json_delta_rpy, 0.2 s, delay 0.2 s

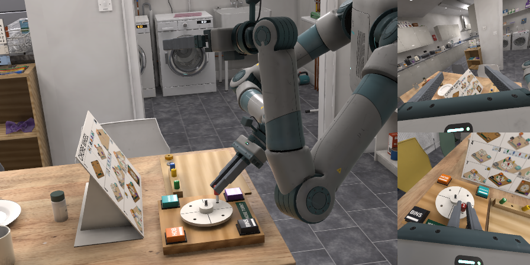R 534 72 96, 70 30 -64, 39 -92 0, 16. L 573 207 539, 70 -70 -14, -71 -70 -11, 128. Base. Camera 484 1402 738, 7 -94 -33, -100 -5 -6

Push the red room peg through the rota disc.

{"right": {"position": {"x": -1.4, "y": 0.5, "z": -6.1}, "grip": 0.00}}
